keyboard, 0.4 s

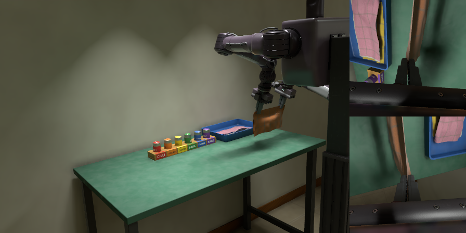R 596 409 1835, -18 95 26, -53 -31 79, 2. L 437 408 1730, -17 95 26, 53 31 -79, 2. Base. Camera 1412, -1 23 97, 100 6 0

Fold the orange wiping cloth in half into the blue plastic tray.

R> a47 r10 w25 i2 j1 x2 L> a47 r10 w26 i2 j1 x1
